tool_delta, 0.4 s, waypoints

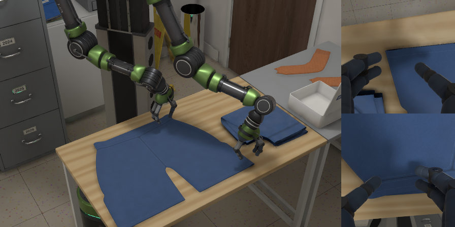R -38 1308 1638, -3 100 -8, -80 -7 -60, 49, tips 0 -34 145, 12 33 147, -12 33 147. L 309 1305 1392, 9 100 -1, -93 8 -35, 49, tips 0 34 146, 12 -32 146, -12 -32 146. Base. Camera 2158, 0 62 79, 100 1 0

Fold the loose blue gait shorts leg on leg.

R451446494508495508501t500500500i500500500m500500500 L476494501491493471500t500500499i500500500m500500500 B500500500
